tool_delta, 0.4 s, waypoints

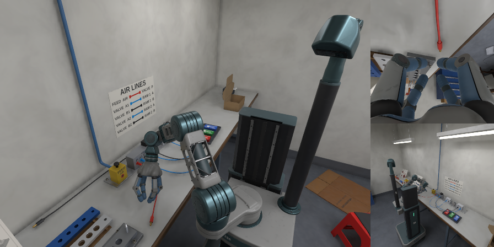R -175 713 643, -10 82 -56, 59 -40 -70, 34, tips 0 -27 158, 26 0 158, 0 27 157, -26 0 158. Base. Camera 822, 0 47 88, 100 1 0

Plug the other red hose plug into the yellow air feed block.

R505527514491511480501t500500500i500500500m500501500r499500500
